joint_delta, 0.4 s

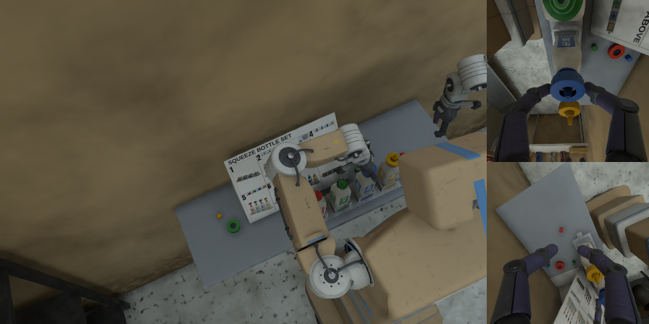R joints 123 44 -118 122 -74 17 15, 334 -297 1060, 0 0 -100, -87 50 0, 28, tips 0 -22 146, 0 22 147. L joints 98 -1 -105 98 -55 3 10, 322 -52 993, 0 -34 -94, 100 0 0, 42, tips 0 29 145, 0 -29 146. Torso joints 581. Base. Camera -113 416 2286, 45 -7 -89, -40 -91 -13

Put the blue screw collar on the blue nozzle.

R500500500500500500500501t500500500i500500500 L476497483492513478487485t500494499i500509498
